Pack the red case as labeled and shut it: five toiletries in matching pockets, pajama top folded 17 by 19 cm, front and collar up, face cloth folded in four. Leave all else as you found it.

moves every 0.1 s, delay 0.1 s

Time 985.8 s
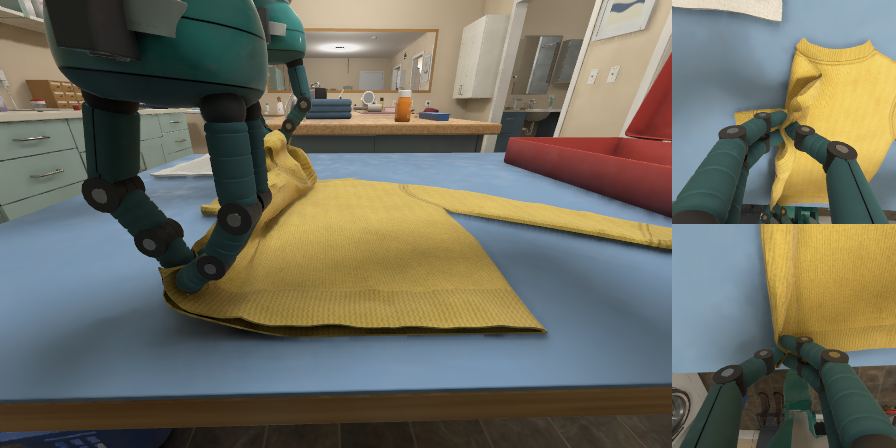C524 R478519287492600500600508494000t500492646i512503647m488504647e554453307 L479506350500600500600500503000t500509645i512495647m488495647e420454304 E500524

R494501500501499496500 L486494500500498500500
R494501500500499496500 L487494500500498500500
R495500500500499496500 L489495500
R495500500500500497500 L491496500500499500500
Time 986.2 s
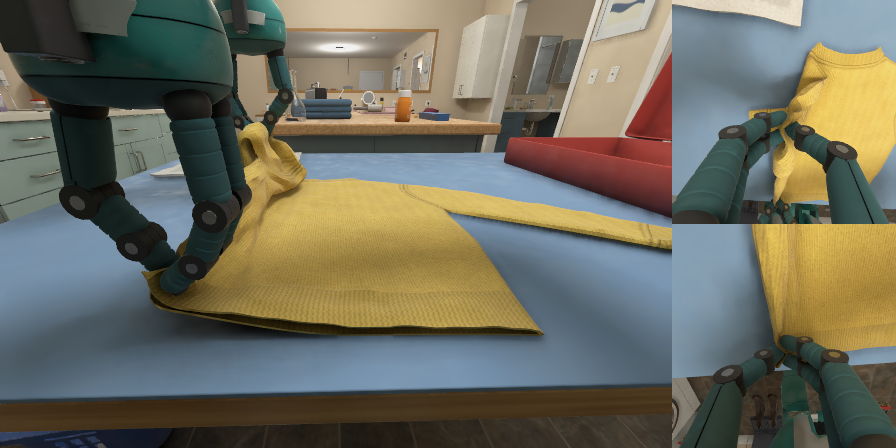C524 R476519287497600500600503496000t500492646i512503647m488504647e550452307 L474504349500600500600500506000t500509645i512495647m488495647e416453303 E500524

R497500500500500498500 L494497500
R499500500 L497498500
hold
hold
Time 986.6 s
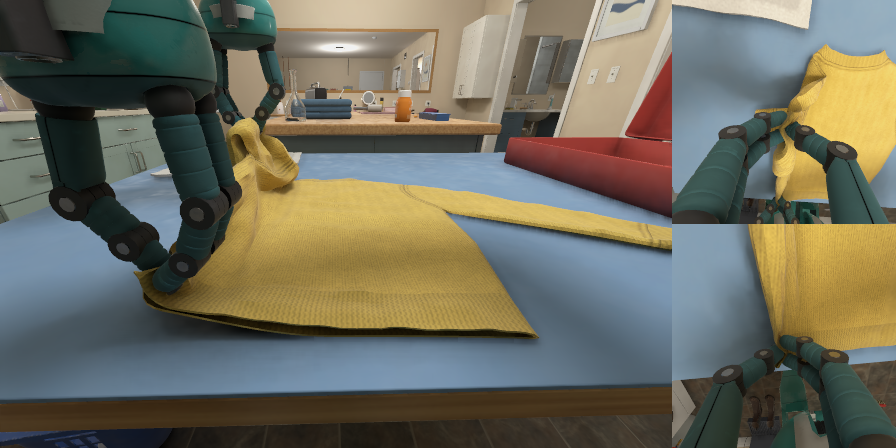C524 R475519287500600500600500496000t500492646i512503647m488504647e547452306 L472503349500600500600500506000t500509645i512495647m488495647e414452302 E500524

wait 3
L501501500
L502501500
R502501499500500501500 L504502500
R503501499500500503500 L506503500
R504500499500501504500 L508505499500501500500
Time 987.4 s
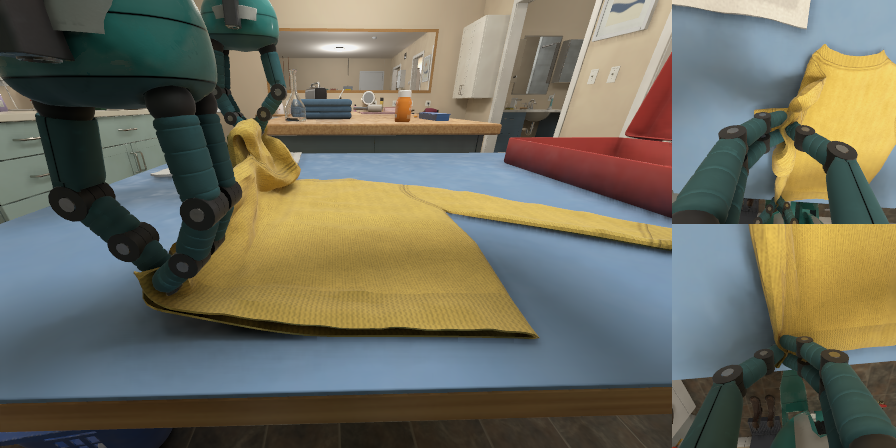C524 R475520287499600500600501496000t500492646i512503647m488504647e547452306 L473504349500600500600500506000t500509645i512495647m488495647e415453302 E500524

R505500499500501504500 L510506499500502500500
R505501498500500504500 L511506500
R505501498500500503500 L510506500500501500500
R504500498499501503500 L510506499500502500500
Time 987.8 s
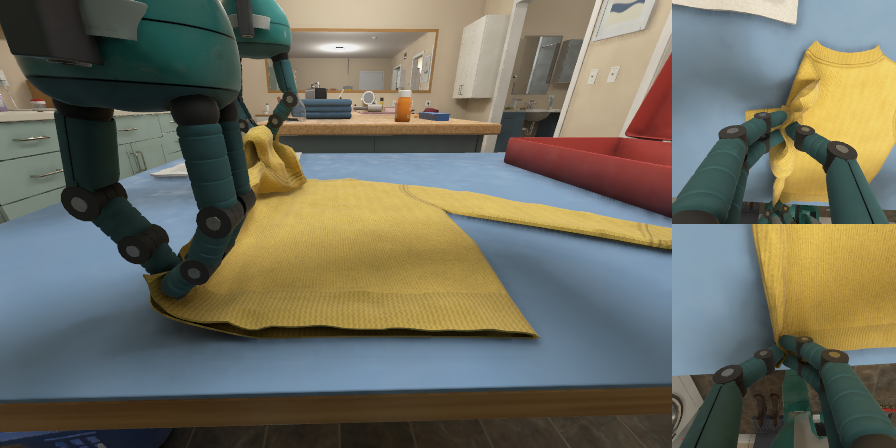C524 R477520287493600500600507495000t500492646i512503647m488504647e552453307 L477506349500600500600500504000t500509645i512495647m488495647e418454304 E500524

R504500499499501504500 L510507499
R505501499500501504500 L510507500500501500500
R505502499500501504500 L510507500500501500500
R505501500500501504500 L509507500500502500500
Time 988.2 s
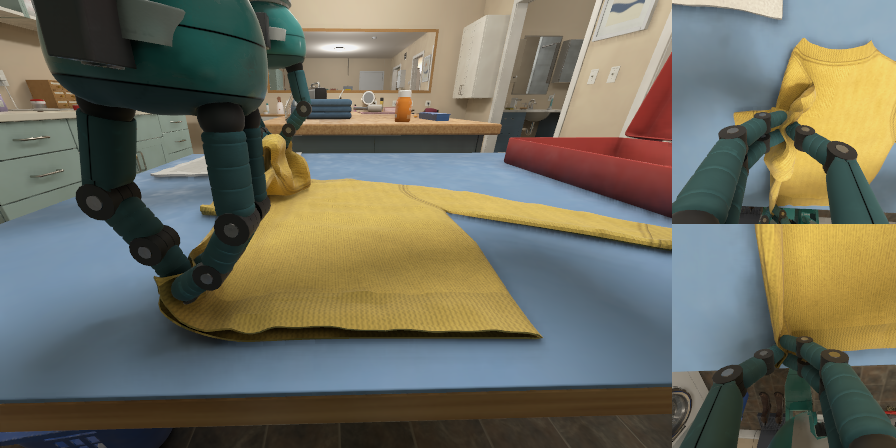C524 R479520286488599500599512494000t500492646i512503647m488504647e557454307 L481509349500600500600500502000t500509645i512495647m488495647e421455305 E500524

R505501499500500504500 L509507500
R505501500500500504500 L510507500500501500500
R504502500499501504500 L510507500500501500500
R505502500499501504500 L510507500500502500500
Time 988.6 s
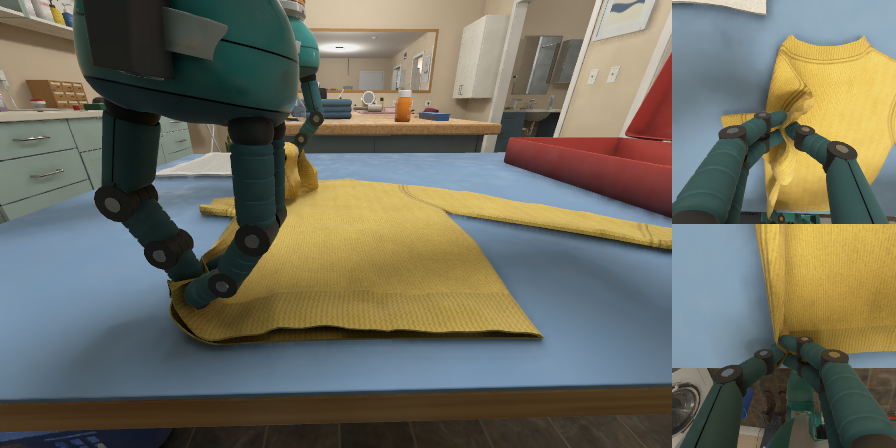C524 R481521286482598500598518494000t500492646i512503647m488504647e562455307 L485512349500600500600500500000t500509645i512495647m488495647e425457306 E500524

R505501499500501504500 L510507500
R505501500500501504500 L510507500501501500500
R504502499500500504500 L509507500501501500500
R504502499500500504500 L509507500500502500500
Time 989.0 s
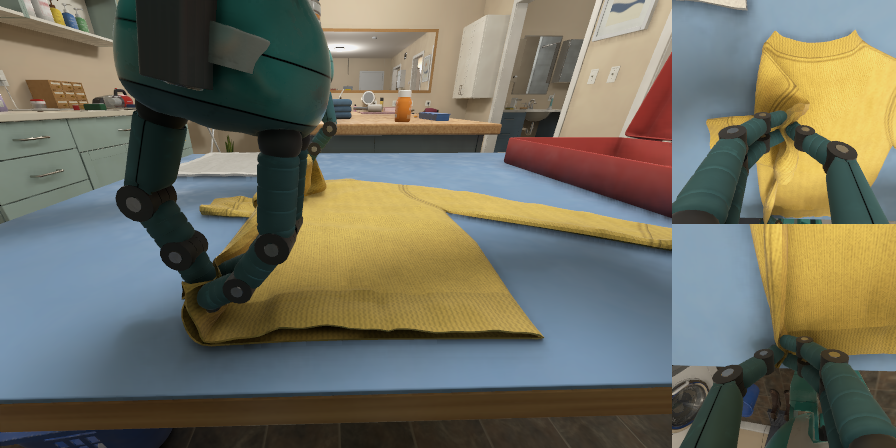C524 R483521286476597500597524492000t500492646i512503647m488504647e568457307 L490515349500600500600500498000t500509645i512495647m488495647e428459307 E500524

R505501499500501504500 L510507500
R505501500499501504500 L510507500500501500500
R505501500499501504500 L510507500500501500500
R505502500500501504500 L510507499500502500500
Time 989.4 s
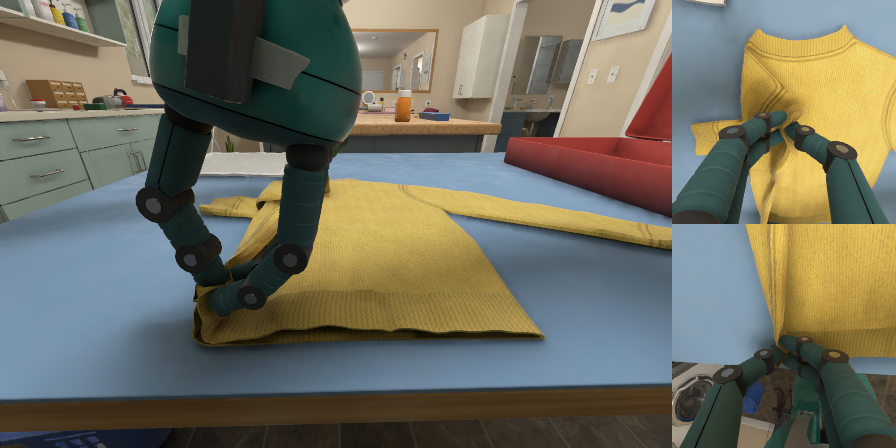C524 R485522286469595499595531491000t500492646i512503647m488504647e575460306 L494518349500600500600500496000t500509645i512495647m488495647e433461307 E500524

R505502499500501504500 L509507500
R504502499500500504500 L508506500500501500500
R503501500500500503500 L506505500
R502500500 L504503500
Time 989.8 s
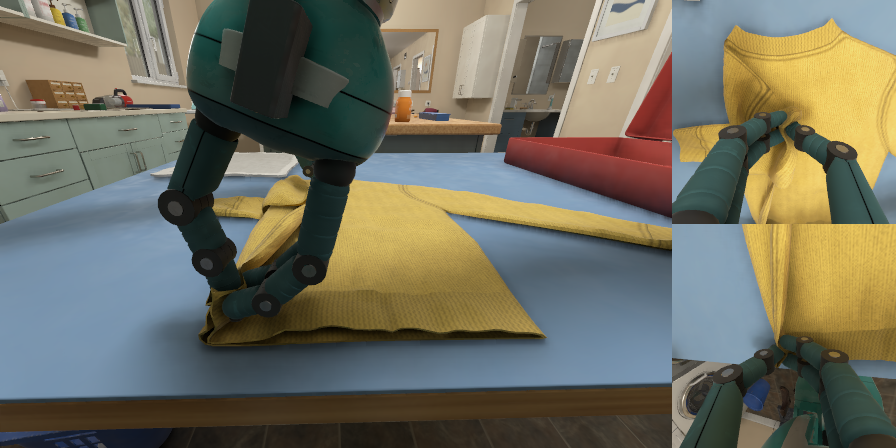C524 R487523285464593500593536490000t500492646i512503647m488504647e580462305 L498521349500600500600500494000t500509645i512495647m488495647e436462308 E500524

R501500500500500501500 L502502500
L501501500
hold
hold
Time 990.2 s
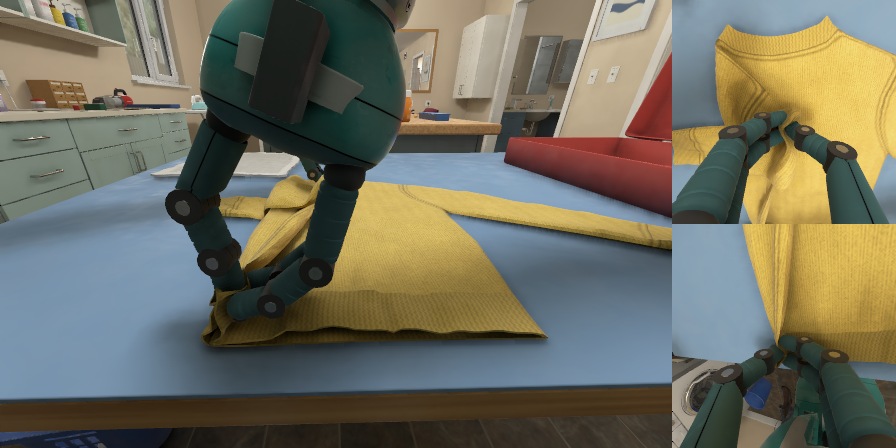C524 R487523286462593500592537490000t500492646i512503647m488504647e581462305 L499522349499600500600500494000t500509645i512495647m488495647e437463308 E500524

L500500500500501500500
hold
hold
R501500500500500499500t500522488m500485492e497495500 Lt500479489i500518491m500516492
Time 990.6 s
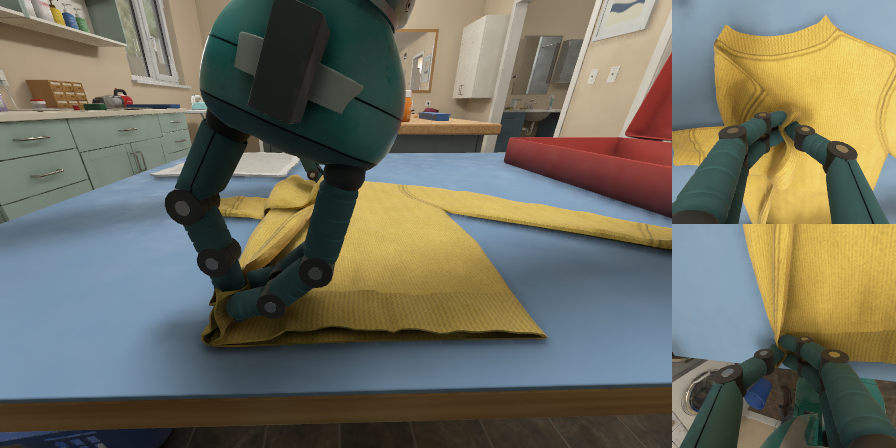C524 R487523286462593500592537490000t500492646i512503647m488504647e581462305 L499522349499600500600501493000t500509645i512495647m488495647e437463308 E500524

R502500500500501497500t500514492i500491495m500492495 Lt500487493i500510494m500508495
R502500500500501494500t500499497i500505498m500505498 Lt500503498i500494498m500493499
R503500500500500492500t500488499i500515500m500514500 L501500500t500514500i500483499m500483500
R505500500500500490500t500486500i500517500m500516500 L501499500t500517501i500481500m500482501
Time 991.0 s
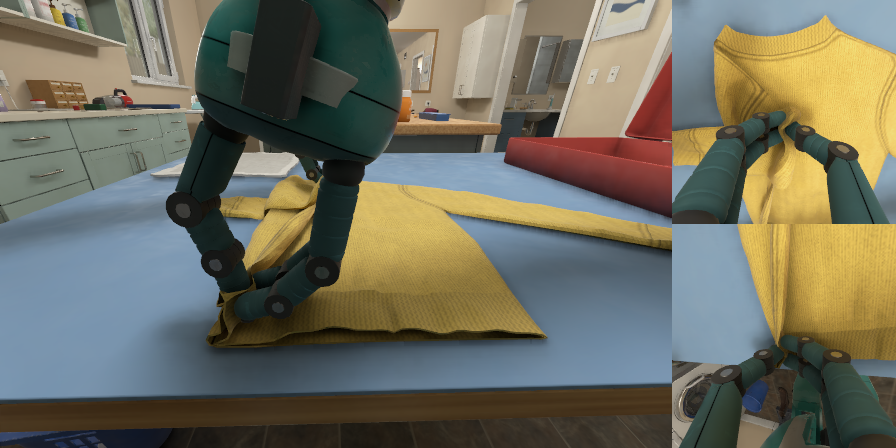C524 R488523286468595500594532489000t500491645i512505646m488506645e579460306 L499522349499600500600501493000t500510644i512493646m488493646e437463308 E500524

R506500500500500489500t500487501i500516501m500514501 L501499500t500515501i500484501m500485501
R507500500500500491500t500494501i500507501m500507501 L501499500t500506500i500492500m500493500
R508500500500500494500m500502501 Lt500501500i500498500m500498500
R508500501500500496500t500501500i500499500 L501499500
